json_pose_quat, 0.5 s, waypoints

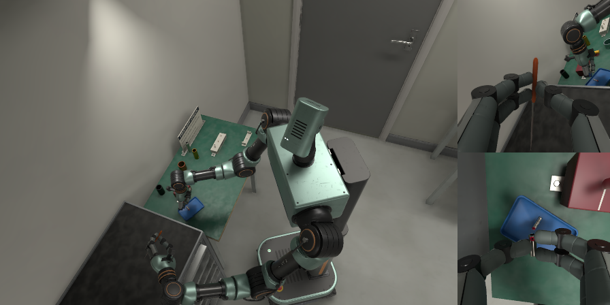R 556 -267 82, 9 2 -100, -43 -90 -5, 2, tips 0 -11 130, 12 9 131, -12 9 131. L 614 41 427, 22 -95 -21, -71 0 -71, 0, tips 0 10 145, 12 -8 146, -12 -8 146. Base. Camera 293 512 1533, -1 -58 -81, -98 18 -12
{"right": {"position": [0.556, -0.267, 0.082], "rotation": [0.018, -0.975, 0.219, -0.040], "gripper": 0.002, "thumb": [0.000, -0.011, 0.130], "index": [0.012, 0.009, 0.131], "middle": [-0.012, 0.009, 0.131]}, "left": {"position": [0.614, 0.041, 0.427], "rotation": [0.164, 0.369, -0.686, 0.605], "gripper": 0.000, "thumb": [0.000, 0.010, 0.145], "index": [0.012, -0.008, 0.146], "middle": [-0.012, -0.008, 0.146]}, "base": [0.000, 0.000, 0.000]}

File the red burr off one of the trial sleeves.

{"right": {"position": [0.637, -0.252, 0.179], "rotation": [0.115, -0.934, 0.302, -0.153], "gripper": 0.000, "thumb": [0.000, -0.005, 0.126], "index": [0.012, 0.004, 0.128], "middle": [-0.012, 0.004, 0.128]}, "left": {"position": [0.615, 0.041, 0.427], "thumb": [0.000, -0.005, 0.138], "index": [0.012, 0.004, 0.141], "middle": [-0.012, 0.004, 0.140]}}
